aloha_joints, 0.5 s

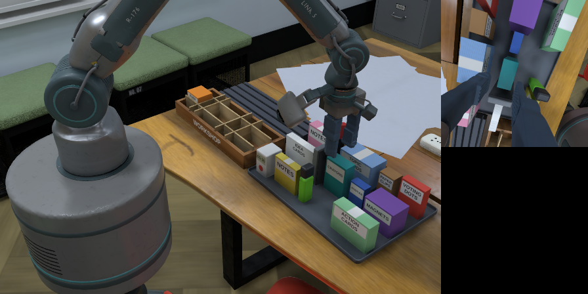R joints 52 36 103 1 42 -121, 372 -427 891, 0 2 -100, -93 36 1, 43. Torso joints 162. Base. Camera -513 -756 1556, 66 48 -58, 57 -82 -3
[0.900, 0.622, 1.793, 0.016, 0.738, -2.112, 0.48, 0.162, 0.000, 0.000, 0.000]

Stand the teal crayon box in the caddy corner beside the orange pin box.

[0.917, 0.657, 1.769, 0.006, 0.718, -2.130, 0.48, 0.162, 0.000, 0.000, 0.000]
